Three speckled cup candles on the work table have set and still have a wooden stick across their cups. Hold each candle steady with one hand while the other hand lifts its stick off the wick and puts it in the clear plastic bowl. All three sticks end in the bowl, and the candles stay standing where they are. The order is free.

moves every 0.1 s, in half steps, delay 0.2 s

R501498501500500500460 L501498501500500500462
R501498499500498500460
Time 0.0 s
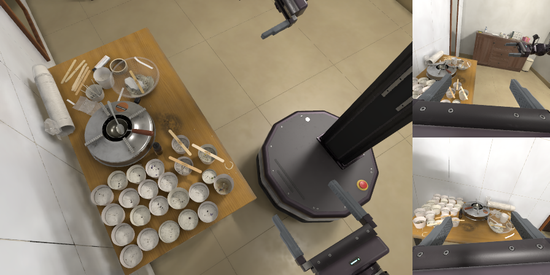C567 R530635385413520455451471582110e581559454 L545626267454517587587488548110e639559216

R500500494501496499460 L498500504499498499500
R494500484504488499460 L494502511497496497500
R486498470509478498460 L486502521493492495500
R482498459512472495460e428470498 L480504529492488494500
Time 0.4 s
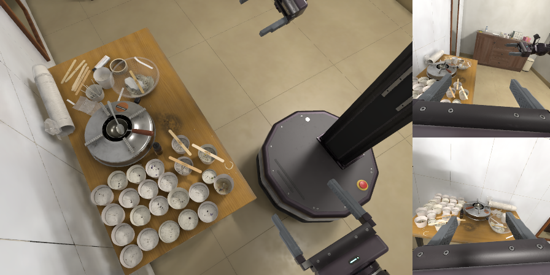C567 R530635384414521453449471581083e580559454 L544626268453518586586488549109e639559216

R482500454513468494460e410466490 L479506530490486492500
R481500452513466494465e407460484 L480506532490486492500
R481498452513464494500e417456480 L477506531490486492500
R484500452513464494500 L479506533491486490500
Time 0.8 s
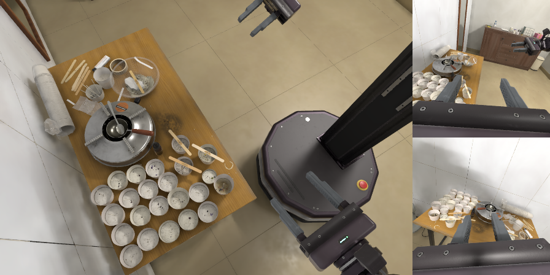C567 R526635375427528437431466565030e566553453 L539628274447526581581487557072e639559216

R485498454513464494500 L480506532491486490500
R484498455514466495500 L480504532490486492500
R482498454516466494500 L480504532490486492500
R482498454515464492500 L479504530490486492500
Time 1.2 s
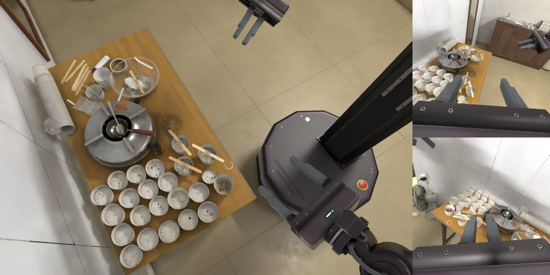C567 R521635364448538424416464540017e550543449 L534629281441535573573486567072e638559216

R484498455513464494500 L479506530490486492500
R485500457513466494500 L480506532492486491500
R485500457513466494500 L480506532490486492500
R486498458514466495500 L482504530490486492500
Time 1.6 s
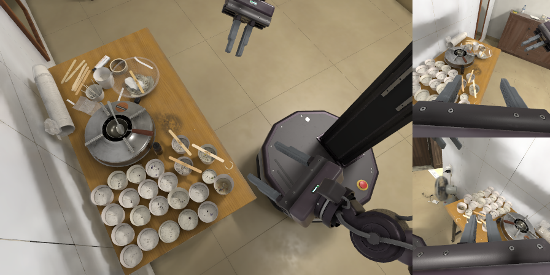C567 R517635354471548418407466513017e542534445 L529631287436544563565486575072e634561217

R486498461514466495500 L483504529490488492500
R485498465513468494500 L483504526490488492500
R486498470513470494500e536598510 L482504525492488491500
R489496470513472494500e516604488 L483504526493488493500
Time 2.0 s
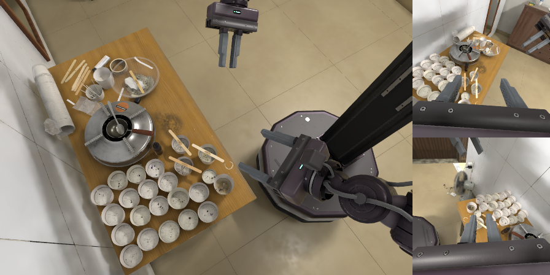C567 R513636345494557418406469486017e543536445 L524632294433552553556488582072e629563219

R490496466513470494500 L483504526492488494500
R492500467513470494500 L485504525492488494500
R493498469512472495500 L485502522493490493500
R494498473512474495500 L488502519495490494500
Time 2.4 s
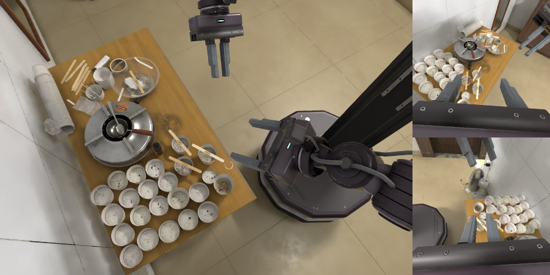C567 R510635338514564424410475463017e547557444 L519633300432559544548490587072e622565222

R493496474510476496500e449524441 L491502519493492495500
R493496474509478498500e438490446 L492502518493492495500
R493496477509480498500e432466448 L491502517493492495500
R490496480507480496500e435458446 L489502518495492494500
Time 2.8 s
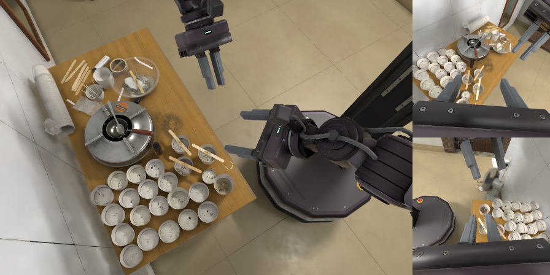C567 R507635331530568433419482445017e538567432 L516634304432564536541493591072e615567225

R488496478507480496500e436454439 L489502518496492496500
R488496475510478496500e437448427 L489502518495492494500
R490496474511476498500e442444418 L491502519493490495500
R490496474510476496500e445440407 L488502519493490495500
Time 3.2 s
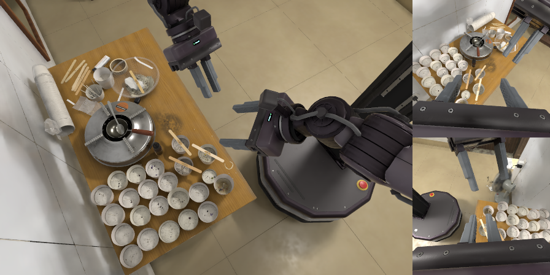C567 R505635327542571443428488432017e525558421 L513635308433568529535495593072e610569229

R487498471512472495500e453434383 L486504523493488493500
R483496472513470496500e461438371 L485502525493488493500e458506540
R484494479510478499500e480458397 L491502519493492495500
R492496488506486500500e491478433 L497500511494494497500
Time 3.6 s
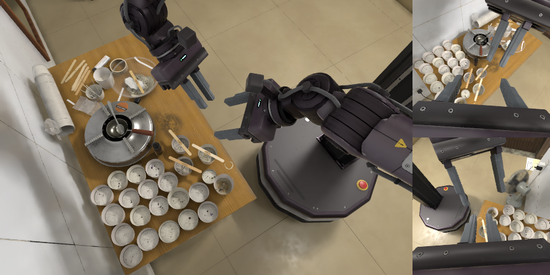C567 R502635320554573459443496418017e513545400 L510636313434572520527498596072e602571236

R501498499503494500500 L501498507
R504498502
hold
hold
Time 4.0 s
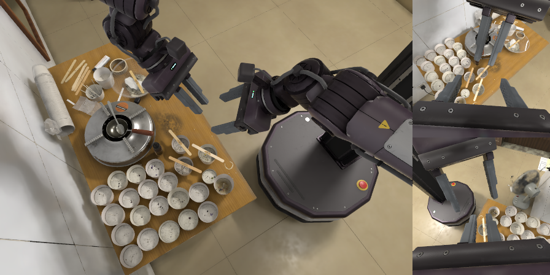C567 R500634318558574467450500413017e510538386 L508636315435574516523500597072e598572240

hold
hold
R506498497 L504498499
R509496498 L506498497
